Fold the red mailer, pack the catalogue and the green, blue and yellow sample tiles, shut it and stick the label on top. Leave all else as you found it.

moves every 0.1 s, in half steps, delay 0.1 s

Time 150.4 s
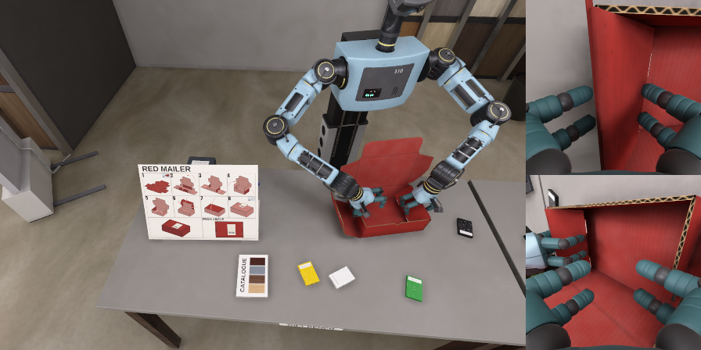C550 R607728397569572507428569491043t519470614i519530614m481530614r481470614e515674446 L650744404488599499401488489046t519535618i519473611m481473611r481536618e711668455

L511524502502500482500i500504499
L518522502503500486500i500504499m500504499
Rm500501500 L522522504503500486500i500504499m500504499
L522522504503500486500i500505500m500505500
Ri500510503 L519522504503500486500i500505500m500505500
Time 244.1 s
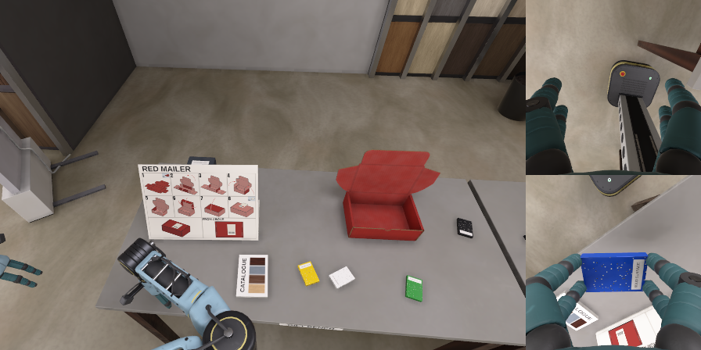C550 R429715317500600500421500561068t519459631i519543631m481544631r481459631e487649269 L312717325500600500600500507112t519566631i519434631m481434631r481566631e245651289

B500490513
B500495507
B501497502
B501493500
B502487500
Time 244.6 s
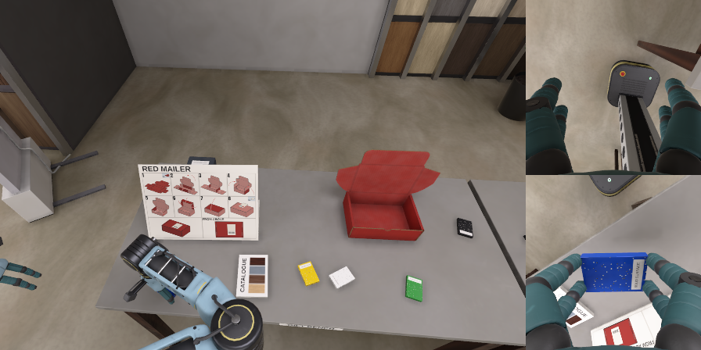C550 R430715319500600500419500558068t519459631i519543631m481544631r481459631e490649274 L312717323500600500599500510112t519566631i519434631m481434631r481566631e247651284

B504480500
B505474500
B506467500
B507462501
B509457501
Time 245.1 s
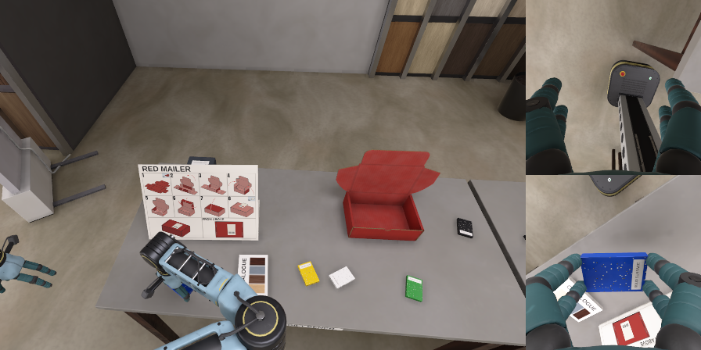C550 R443715321500600500419500558068t519459631i519543631m481544631r481459631e502649275 L325717325500600500599500510112t519566631i519434631m481434631r481566631e258651285

B509452501
B510447501
B511443501
B512440501
B512436501
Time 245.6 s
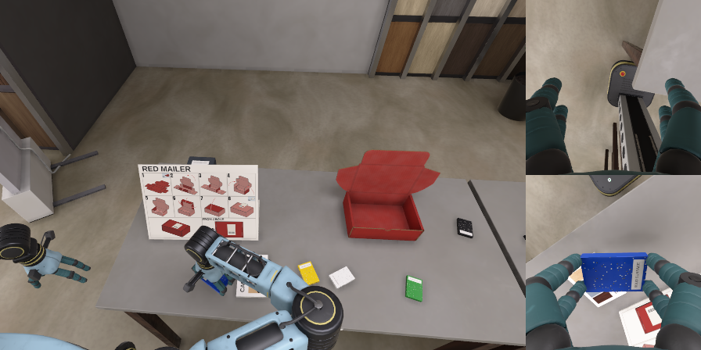C550 R469715325500600500419500558068t519459631i519543631m481544631r481459631e527649279 L351717329500600500599500511112t519566631i519434631m481434631r481566631e284651288

B513433502
B513431502
B513429502
B514428501
B514427501
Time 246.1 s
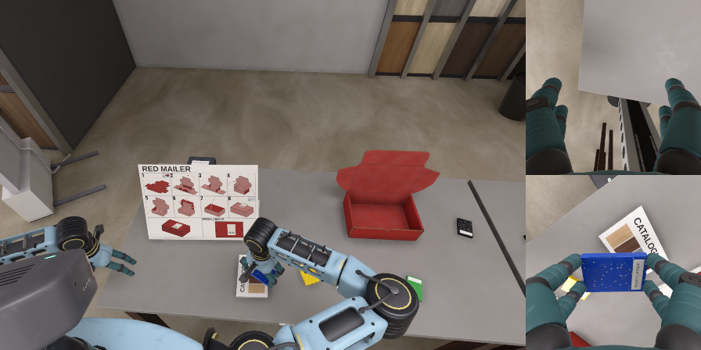C550 R505715331500600500418500558068t519459631i519543631m481544631r481459631e562649285 L387717334500600500599500511112t519566631i519434631m481434631r481566631e319651293

B514427501
B514428502
B514429502
B513430501
B513432501
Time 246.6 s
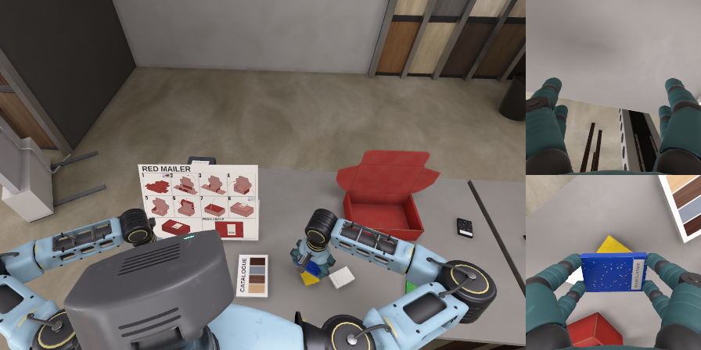C550 R542715337500600500418500557068t519459631i519543631m481544631r481459631e600649292 L424717339500600500599500512112t519566631i519434631m481434631r481566631e356651298

B512435501
B512438501
B511442501
B511446501
B509450501
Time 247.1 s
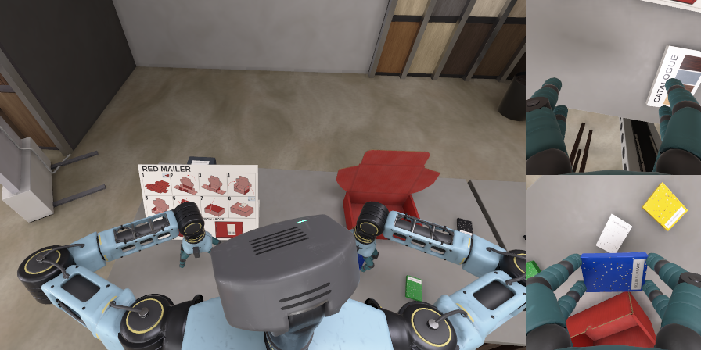C550 R575715342500600500418500557068t519459631i519543631m481544631r481459631e633649297 L457717344500600500599500512112t519566631i519434631m481434631r481566631e390651303

B508455501
B507460501
B507466501
B506471501
B505478500
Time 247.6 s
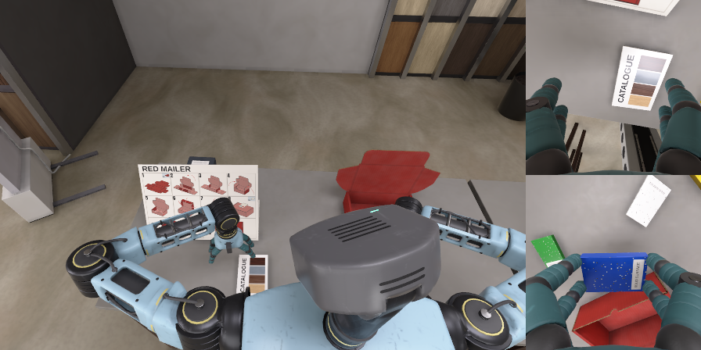C550 R596715346500600500418500557068t519459631i519543631m481544631r481459631e656649301 L478717347500600500599500512112t519566631i519434631m481434631r481566631e412651306

B503484500
B502490500
hold
hold
hold
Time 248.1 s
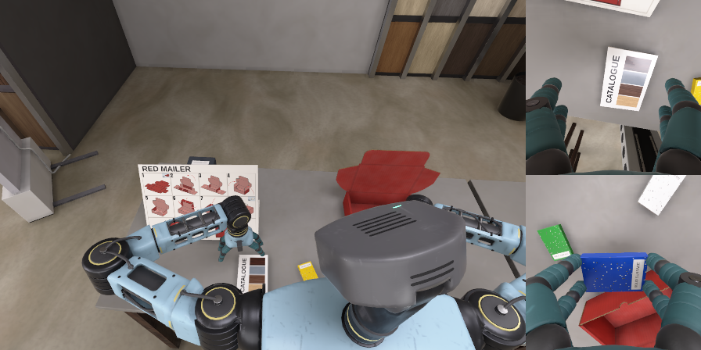C550 R602715347500600500418500557068t519459631i519543631m481544631r481459631e663649303 L484717348500600500599500512112t519566631i519434631m481434631r481566631e420651307

hold
hold
hold
R495498496500472500500 L514514488500506500500
R486498497500444500500 L524532479500512500500
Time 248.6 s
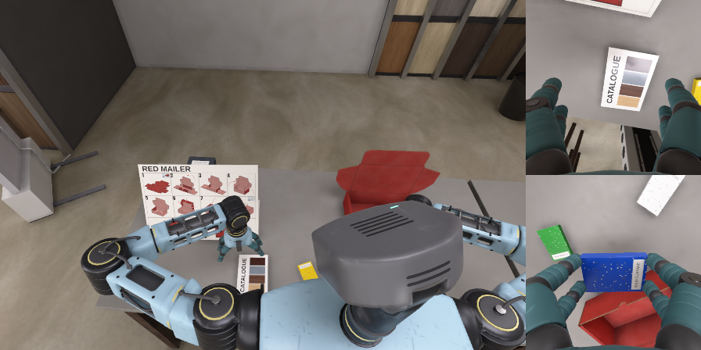C550 R602715347500600500417500556068t519459631i519543631m481544631r481459631e663649303 L484717348500600500599500512112t519566631i519434631m481434631r481566631e420651307

R481498496500420500500 L534544472500516500500
R479500498500414500500 L536548471500518500500
R479500498500412500500 L534550472502518499500
R479500498500412500500 L531552471502518499500
R478498496501412502500 L522556480
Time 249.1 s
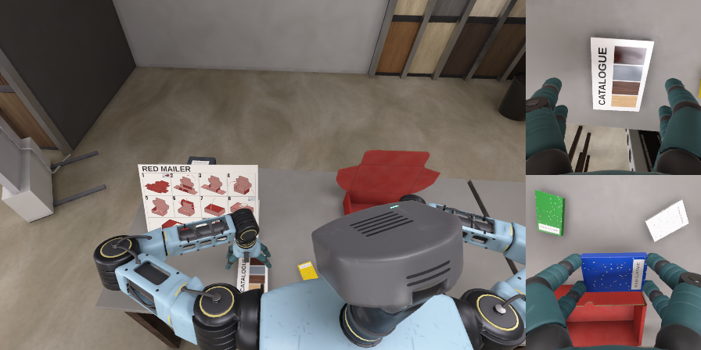C550 R598715347500600500400500503068t519459631i519543631m481544631r481459631e662650306 L490726343500600500600500501112t519566631i519434631m481434631r481566631e422655311

R478498496501414502500e489494520 L513562486
R478498496500414500500 L504566495500502500500
R479498498500412500500 L501566497
R481500496500412500500 L499558498
R479500498500412500500 L501548497
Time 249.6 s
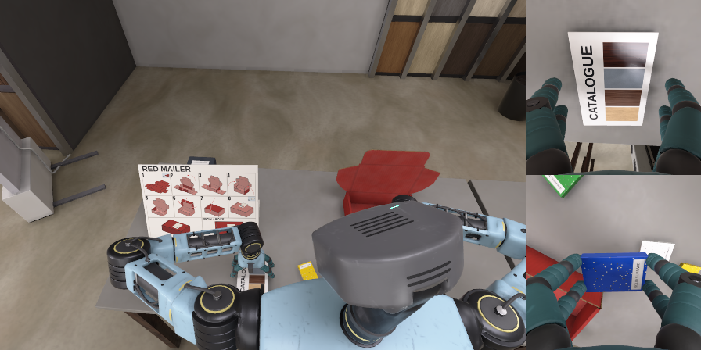C550 R593715346500600500418500443068t519459631i519543631m481544631r481459631e660649310 L493740342500600500600500497112t519566631i519434631m481434631r481566631e425661314

R479500495500414500500 L501536497
R481498496500418500500 L501526497
R485498496501442502500 L499516498
R492498498501468502500
hold
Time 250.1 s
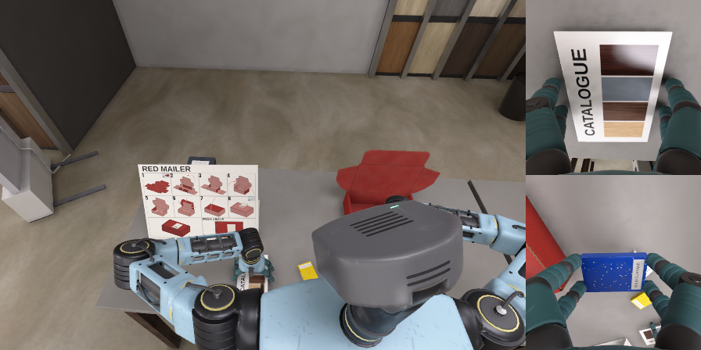C550 R589715346500600500461500408068t519459631i519543631m481544631r481459631e658650313 L493747341500600500600500497112t519566631i519434631m481434631r481566631e426664314

hold
hold
Lt500494500i500506500m500506500r500494500
Lt500488500i500512500m500512500r500488500
hold
Lt500501500i500502501m500501501r500499501
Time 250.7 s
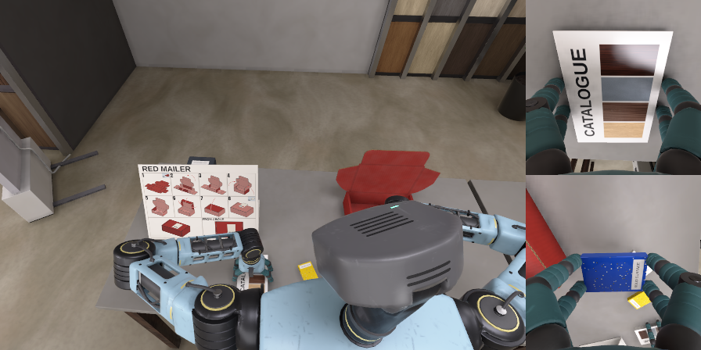C550 R589715346499600500463500407068t519459631i519543631m481544631r481459631e658650313 L493747341500600500600500497105t519560632i519439632m481439632r481561632e426664314

Lt500496502i500511503m500510503r500492503
Lt500488503i500521504m500521504r500481504
Lt500484503i500525504m500525504r500475504
Lm500523503
hold
hold
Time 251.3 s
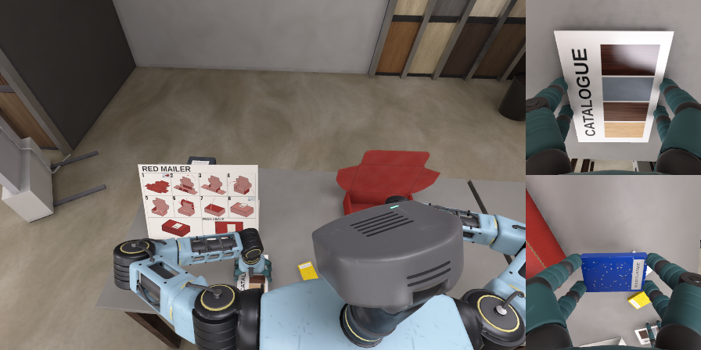C550 R589715346499600500463500407068t519459631i519543631m481544631r481459631e658650313 L493747341500600500600500497100t519558632i519442632m481442633r481558633e426664314

L499494498
L499472498e497484502
L501444497
L501410497
L502388499
L509380506500506500500
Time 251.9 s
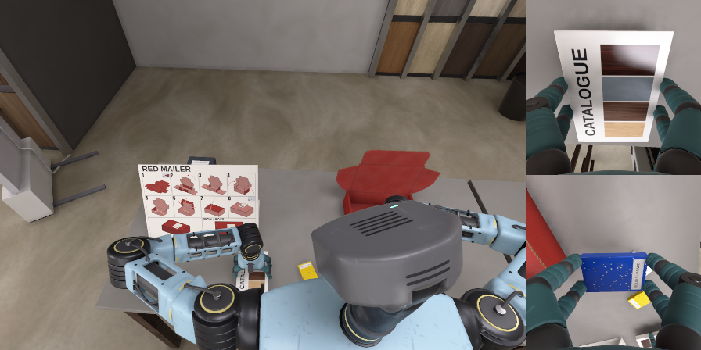C550 R589715346499600500463500407068t519459631i519543631m481544631r481459631e658650313 L493737341500600500600500497100t519558632i519442632m481442633r481558633e425661314

L521388517500516500500
L551418545500546500500e536478560
L578450575500576500500
L600476596498598501500
L611488605500606500500
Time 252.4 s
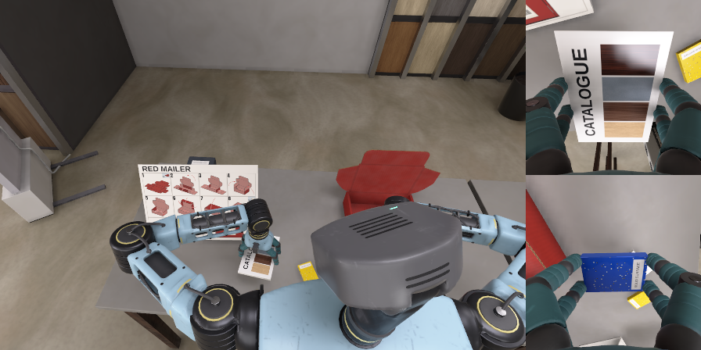C550 R589715346500600500463500407068t519459631i519543631m481544631r481459631e657650313 L501719350500600500595500468100t519558632i519442632m481442633r481558633e428655320

L616490605502608499500
L616492605502608499500
L616492605503608498500e631492570
L614492606503608498500
L614492609503608498500
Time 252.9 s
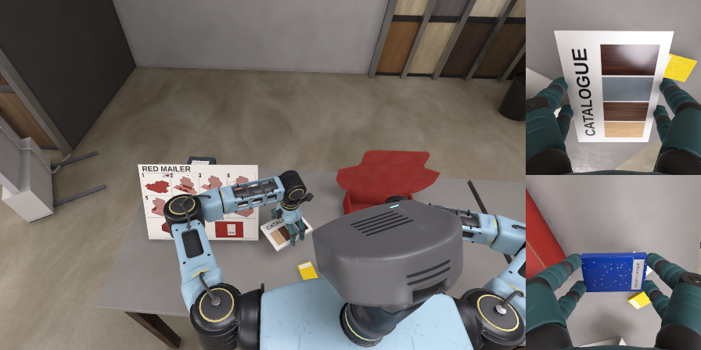C550 R589715346500600500463500407068t519459631i519543631m481544631r481459631e658650313 L525717373499600499545499411100t519558632i519442632m481442633r481558633e453656340

L606492602503602498500
L576494572503572498500
L539496536503540498500
hold
L497498499
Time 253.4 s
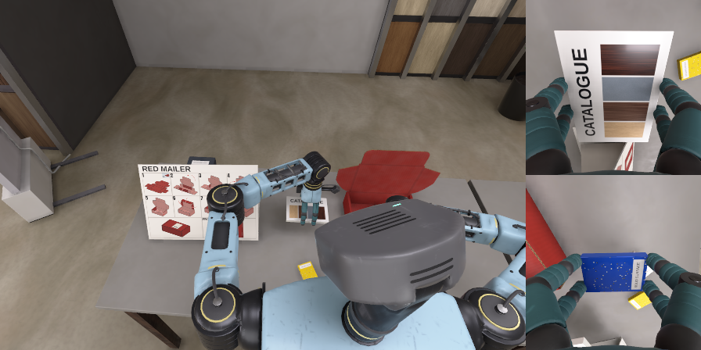C550 R590715346499600500463500407068t519459631i519543631m481544631r481459631e658650313 L542717389499600499491499400100t519558632i519442632m481442633r481558633e478654347

hold
hold
hold
hold
B500495500
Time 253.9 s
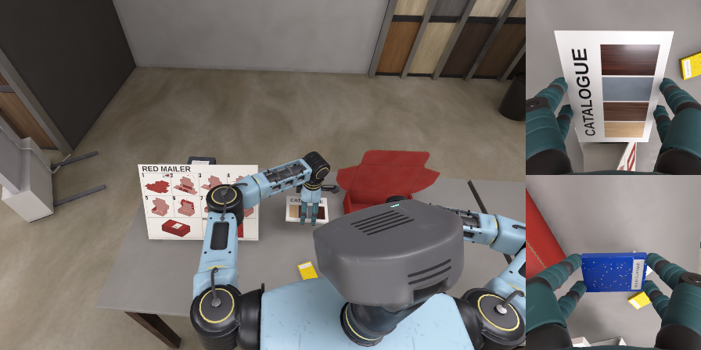C550 R589715346499600500463500407068t519459631i519543631m481544631r481459631e658650313 L542717389500600500490500401100t519558632i519442632m481442633r481558633e478654347

R498498497 B500486501
B501476502
B501466502
B501457502
R506500498500500500500 B501449502
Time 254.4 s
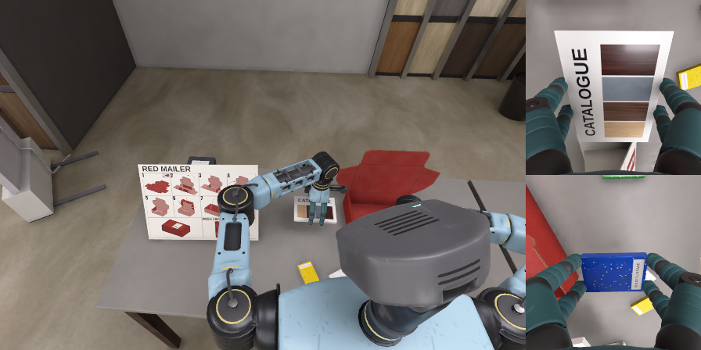C550 R599715346500600500463500407068t519459631i519543631m481544631r481459631e666650313 L552717389500600500491500400100t519558632i519442632m481442633r481558633e486654347

B501444503
B501440503
B501438503
B502438503
B502439503
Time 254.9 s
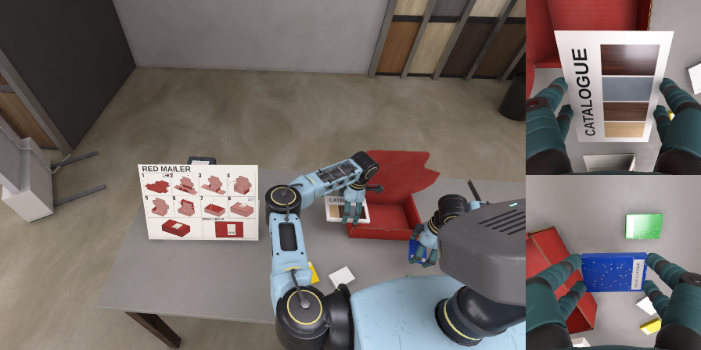C550 R629715347500600500464500407068t519459631i519543631m481544631r481459631e695650315 L581717389500600500492500400100t519558632i519442632m481442633r481558633e515654346

B501441503
B501446503
B501453503
B501460502
B501468502
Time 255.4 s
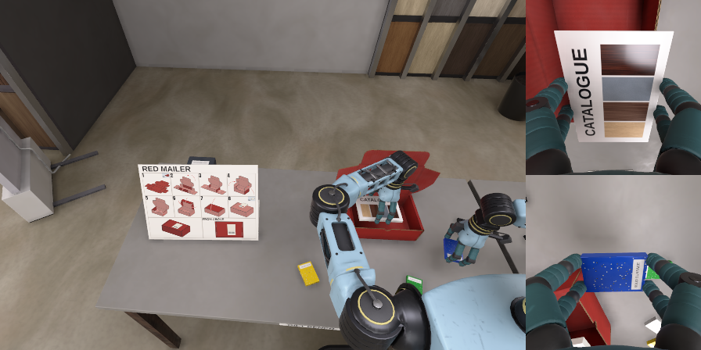C550 R657715348500600500465500406068t519459631i519543631m481544631r481459631e723650317 L609717389500600500493500400100t519558632i519442632m481442633r481558633e543654346

B501478501
B500489501
hold
hold
hold
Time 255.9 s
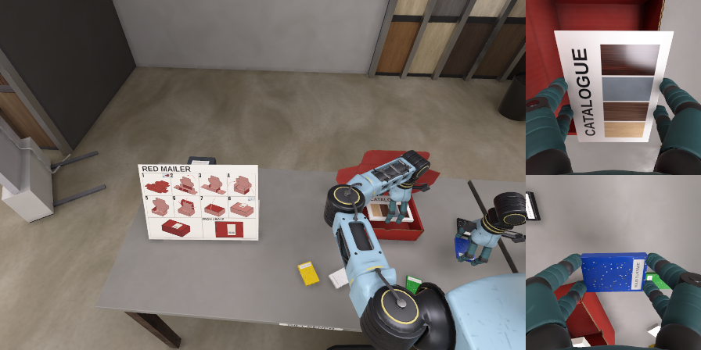C550 R664715348500600500466500406068t519459631i519543631m481544631r481459631e733650318 L615717390500600500493500400100t519558632i519442632m481442633r481558633e552654345

hold
hold
L506528520
L508558536
L506588540
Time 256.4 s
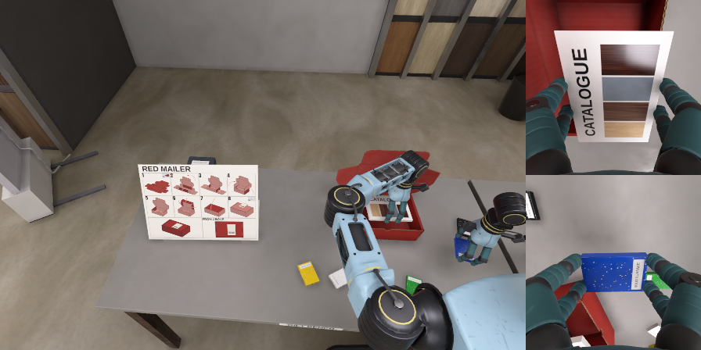C550 R664715348500600500466500406068t519459631i519543631m481544631r481459631e733650317 L616719391500600500493500400100t519558632i519442632m481442633r481558633e553655345

L504600527
L501604512
L498600501t500484503i500523503r500477503
L496582498
L498562497
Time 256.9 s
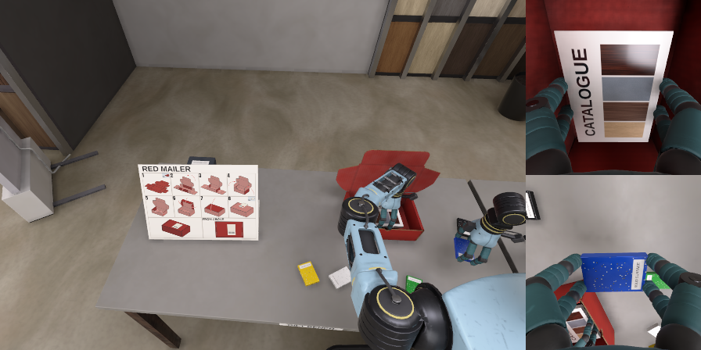C550 R664715348500600500466500406068t519459631i519543631m481544631r481459631e733650317 L617740396500600499493499400100t519558632i519442632m481442633r481558633e564664343

L498536497
hold
hold
L496500498500500500500
hold
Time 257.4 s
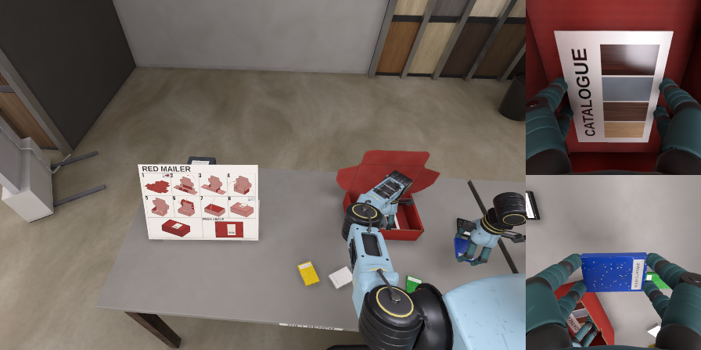C550 R664715348500600500466500406068t519459631i519543631m481544631r481459631e733650317 L617746396500600500493500400100t519558632i519442632m481442632r481558633e567668342

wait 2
Lt500492501i500511502m500511502r500489502
Lt500499500i500501500m500499500r500499500
Lt500502500i500498500m500498500r500502500
Lt500503501i500497501m500497501r500502501
Li500498501m500498501
hold
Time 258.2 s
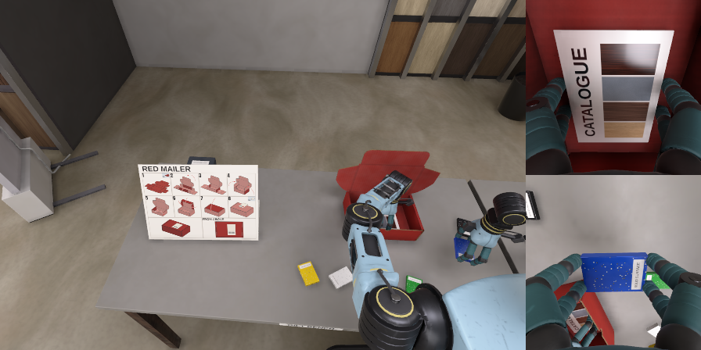C550 R664715348500600500466500406068t519459631i519543631m481544631r481459631e733650317 L617746396500600500493500400107t519561632i519439632m481439633r481561633e567668342

hold
hold
L499476498
L499434498e479466515
L499396498t500501499i500499499m500499499r500501499e468448520
L498374497t500503499i500498499m500498499r500503499e465440519
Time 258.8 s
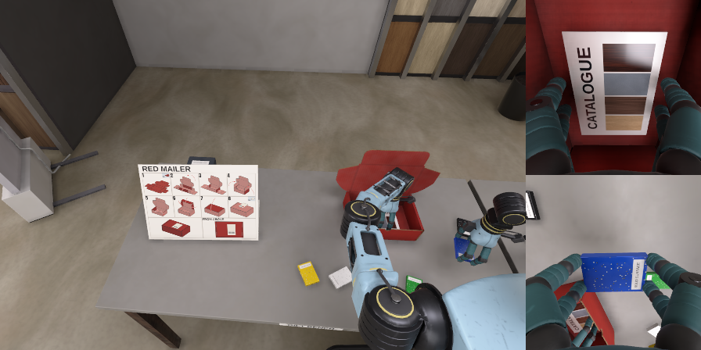C550 R664715348500600500466500406068t519459631i519543631m481544631r481459631e733650317 L617740396500600500493500400107t519562633i519438633m481438633r481561633e566667342

R492498506500498500500 L484382487i500497499m500497499r500504499e455446516
R484498519500496500500 L465402473500496500500t500503499i500497499m500497499r500503499
R470498538500494500500 L437434454497492499500r500502499
R460500554502492499500 L411462438497486499500r500501499
R451500566502490499500 L393482426497484499500
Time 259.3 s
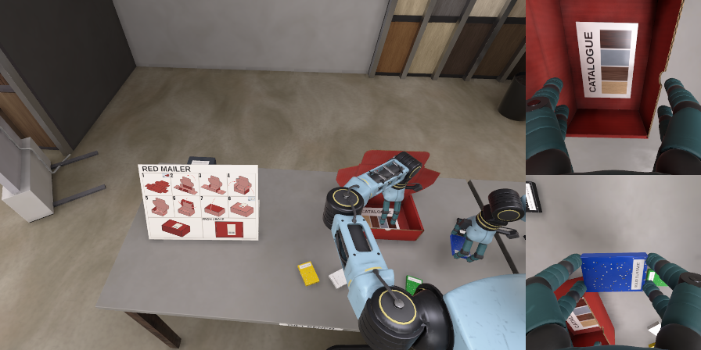C550 R661715352500600499468499405068t519459631i519543631m481544631r481459631e731650320 L611720392500600501495501400112t519565631i519435632m481435632r481565632e552656345

R447500568502488499500 L383492418498484501500
R448500570500488500500 L382496414498484501500e371490450
R448500570501486502500 L382496414498484501500
R449500571503488501500 L385496414498484501500
R449500571503488501500 L383496415497482499500
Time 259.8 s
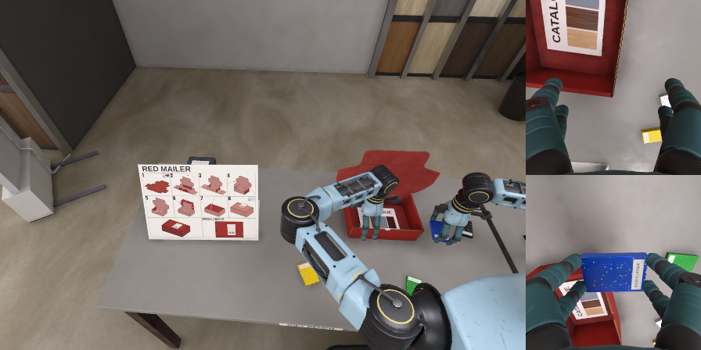C550 R650716367500600499477499403068t519459631i519543631m481544631r481459631e719651331 L587718375500600501507501400112t519566631i519435631m481435632r481566631e524655337

R449500571503488501500 L383496415496482501500
R449500571503488501500 L383496415497482502500
R451500570503488501500e424500538 L384496417497484502500
R452500572502488499500e423496533 L386496416498484501500
R452500572502486499500 L386496416498484501500
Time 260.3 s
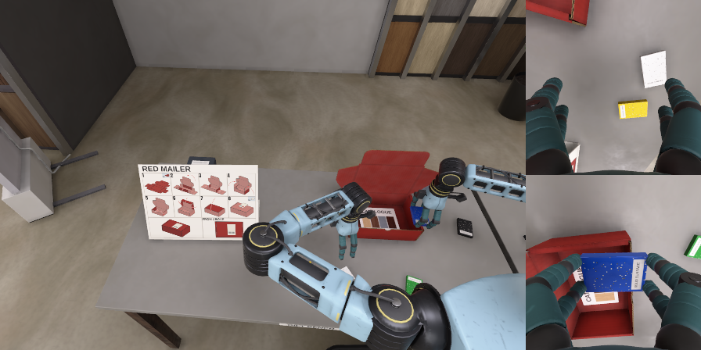C550 R639716382500600499485499401068t519459631i519543631m481544631r481459631e705652340 L563717358500600501519501402112t519566631i519435631m481435632r481566631e502652317

R452500572503486501500 L385496414498484501500
R460500559503490501500 L405496429498486501500
R476500536 L441498453
hold
hold
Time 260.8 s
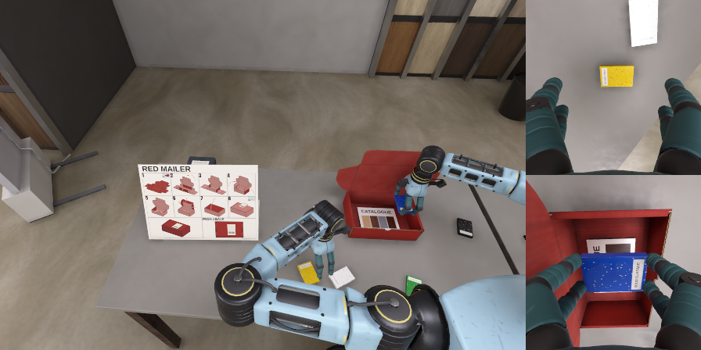C550 R631716394500600499492499400068t519459631i519543631m481544631r481459631e689652345 L544717344501600501528501404112t519566631i519435631m481435632r481566631e491648291

hold
L502498499
L501498497
hold
R502498496 L501498497
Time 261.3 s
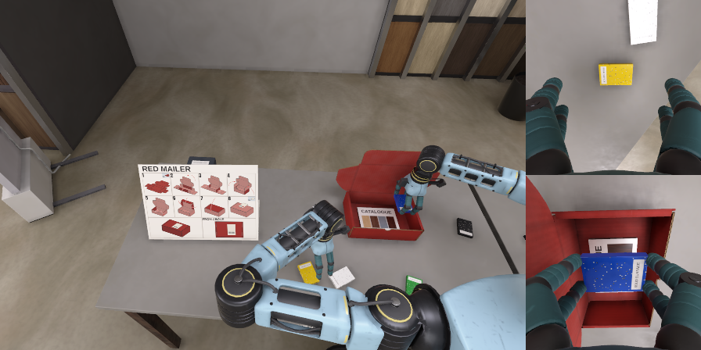C550 R631717395500600500492500400068t519459631i519543631m481544631r481459631e689652345 L544717344500600500528500404112t519566631i519435631m481435632r481566631e491648290

L501496497
hold
hold
hold
R502512499 L497542492500498500500t500495500i500505500m500505500r500494500
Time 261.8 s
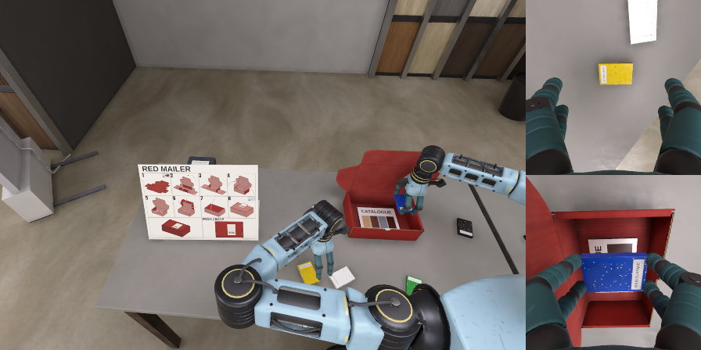C550 R631717395500600500492500400068t519459631i519543631m481544631r481459631e689652345 L543716344500600500528500404112t519566631i519435631m481435632r481566631e491648290

R502528499 L493584486t500495501i500502501m500502501r500497501
R503552498 L490610482t500494502i500510503m500510503r500490503
R502572499 L493608486t500497499i500503499m500503499r500497499
R502594496 L496594491m500501499e506516523
R502606496 L498582494i500500498m500499498r500500498
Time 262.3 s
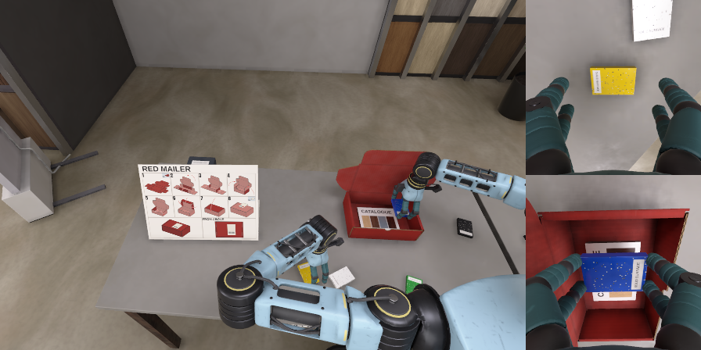C550 R631726395500600500492500400068t519459631i519543631m481544631r481459631e688656345 L542734342500600500529500404101t519559632i519442633m481442633r481558633e491651291

R503596498 L501566497t500497500i500502499m500502499r500497499
R502576496501498502500 L502554496i500503500r500497500
R503544498 L502532496t500499500i500501500r500499500
Lt500493501i500510502m500509502r500490502
Lt500499500i500501500m500501500r500499500
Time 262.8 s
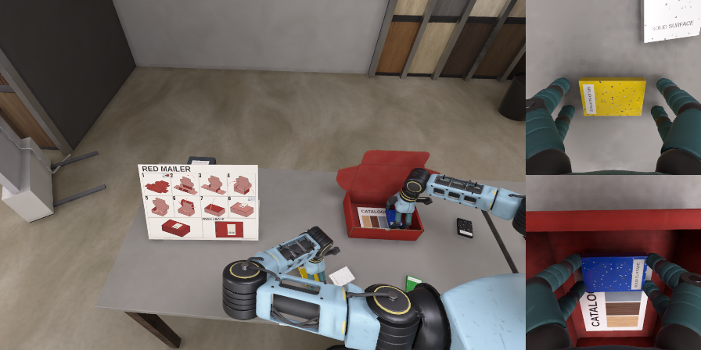C550 R631743395500600500493500400068t519459631i519543631m481544631r481459631e683664343 L542746342500600500529500404097t519556631i519443631m481443632r481556631e493654295

L501500497t500495501i500508501m500507501r500492501
Lt500503499i500497499m500498499r500504499
hold
Lm500496499
hold
L504498499
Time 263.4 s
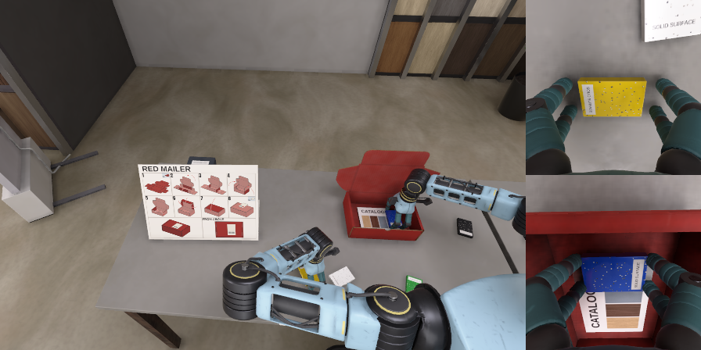C550 R631743395500600500493500400068t519459631i519543631m481544631r481459631e683665343 L542747342500600500529500404094t519556631i519445631m481445632r481555631e493654295

hold
hold
hold
Rt500519498i500471495m500470495r500528494 Lt500493500i500505500m500505500r500495500
Rt500506500i500490500m500490500r500510499 Lt500487500i500511500m500511500r500489500
Rt500499500i500501500m500501500r500499500 Lt500487500i500511500m500511500r500489500
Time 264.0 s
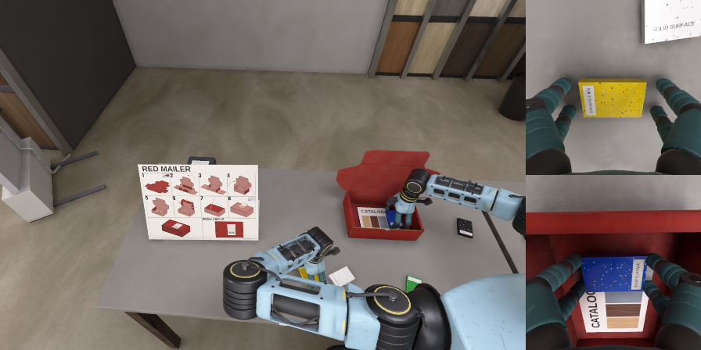C550 R631743395500600500493500400068t519459631i519543631m481544631r481459631e683665343 L542747342500600500529500404092t519554631i519446631m481445631r481555631e493654296

Rt500497500i500503500m500503500r500497500 Lt500489500i500511500m500511500r500489500
Rt500495500i500505500m500505500r500495500 Lt500495500i500504500m500509500r500496500
Rt500486500i500513500m500513500r500486500 Lt499500500i500499500m500499500r500496500
Rt500488500i500510500m500511500r500488500 Lt500496500i500506500m500505500r500495500
Rt500493500i500506500m500506500r500492500 Lt500489499i500516499m500515499r500485499
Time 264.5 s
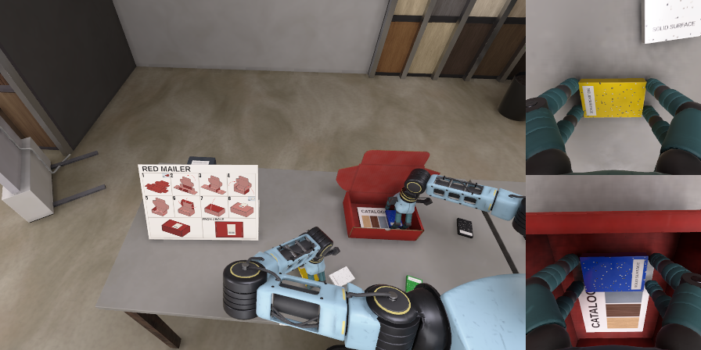C550 R631743395500600500493500400082t519451631i519550631m481550631r481452631e683665343 L542747342500600500529500404072t519543631i519454631m481455631r481544631e493654296

Lt500483498i500526497m500525497r500477497
Rm500499500 Lt500483498i500527497m500526497r500476497
Li500526497
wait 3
R501496497 L502496499
R501476497 L502482499
R501454497 L502462499
R503432498e516462509 L503438498
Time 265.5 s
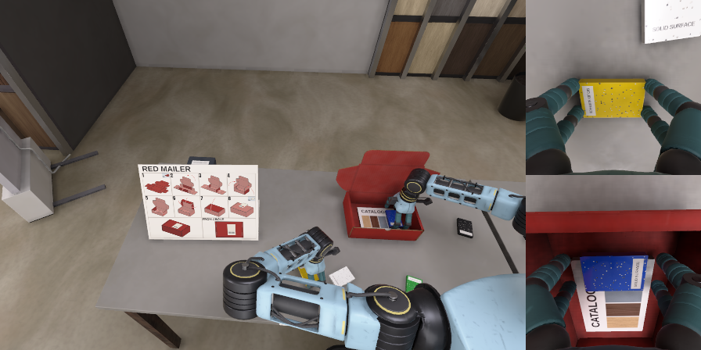C550 R631742395500600500493500400095t519444631i519556631m481556631r481445631e684664343 L542746342500600500529500404069t519541631i519456631m481456631r481542631e493654295

R502422496 L503418498
R502414496 L503398498
R500414493 L506388501
R502426474500504500500 L523398516498504501500
R503442452499508498500 L545420537498508501500
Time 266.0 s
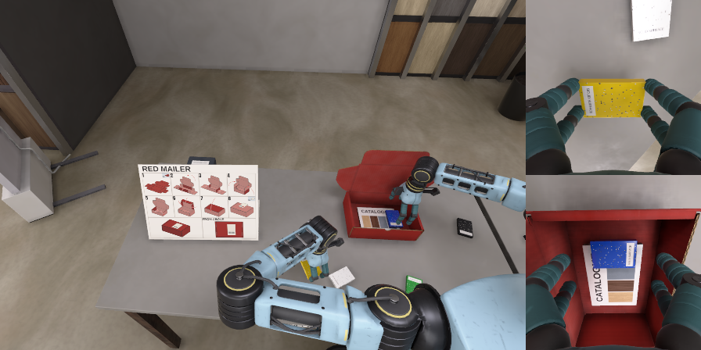C550 R631726395500600500493500400095t519444631i519556631m481556631r481445631e688656345 L542729342500600500529500404069t519541631i519456631m481456631r481542631e491649290

R502466421497512499500 L573450564498512501500
R501482400498514501500 L594474583500516500500e546514626
R501492385498516501500 L608488593500518500500
R501494378498516501500e547496484 L612492595500520500500
R499496375497516499500e539498486 L612494595502520499500
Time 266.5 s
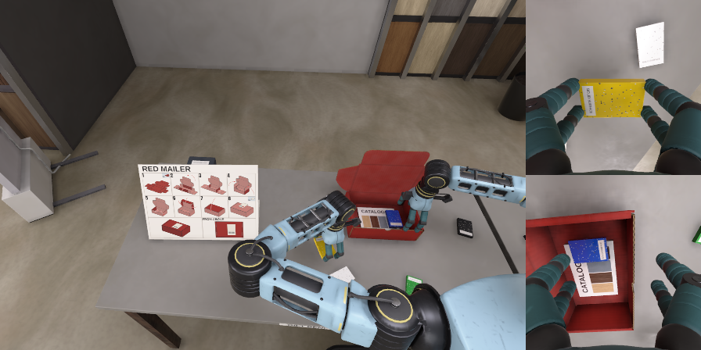C550 R631718380500600501485501401095t519444631i519556631m481556631r481445631e698653343 L556718355500600499521499402069t519541631i519456631m481456631r481542631e497651308

R499496375497516499500e533496487 L612494595502520499500
R499496375497516499500 L612494595502518499500
R500496376497516499500 L612494595503518501500
R500496376497516499500 L611494598504518499500
R500496376497516499500 L611494598504520499500
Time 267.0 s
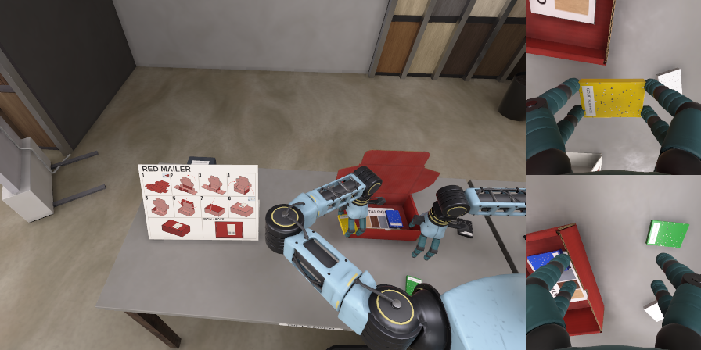C550 R631717354500600501473501404095t519444631i519556631m481556631r481445631e705653340 L579717376500600498507498400069t519541631i519456631m481456631r481542631e517654332

R499496375498516501500 L610496597503520498500
R497496383498516501500 L604496591503520498500
R498498416 L574496565
R499500452
R499500481497502499500
